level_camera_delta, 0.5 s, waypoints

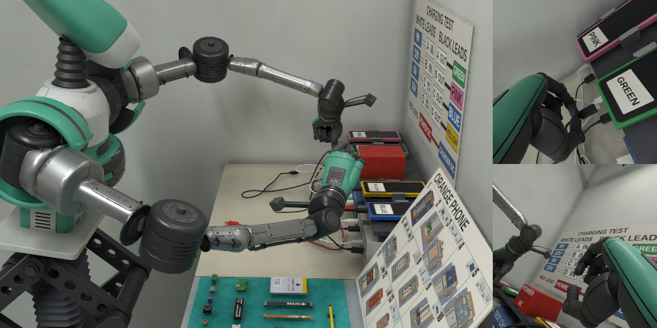R 208 504 1267, 38 30 88, 15 -95 26, 7, tips 17 31 106, 18 63 107, 6 43 74, -10 40 66, -21 39 60. L 233 598 1610, 6 100 1, 0 1 -100, 0, tips 18 -38 107, 20 -52 109, 7 -45 62, -10 -44 55, -22 -42 51. Base. Camera 714, -1 36 93, 100 2 0

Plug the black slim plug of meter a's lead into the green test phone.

R500500500i500499500m500500501r500499500l500500500 L507500500t501489494i501511493m500500500r500500500l501501501 B500500500
